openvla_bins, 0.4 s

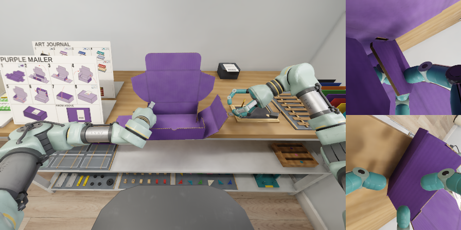R 246 -20 577, -77 48 41, -63 -56 -54, 47, tips 0 -31 133, 27 16 132, -27 15 132. L -113 -19 640, -1 -32 95, -100 0 -1, 0, tips 0 9 133, 4 -5 132, -6 -5 132. Base. Head 0 43. Camera 474, 0 -73 -68

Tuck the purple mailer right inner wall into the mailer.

126 136 135 128 126 130 85 128 128 128 128 128 128 128 128 128 128 128 128 128 128 128 8 128 128 128 128 128 128 128 128 128 128 128 128 128 128
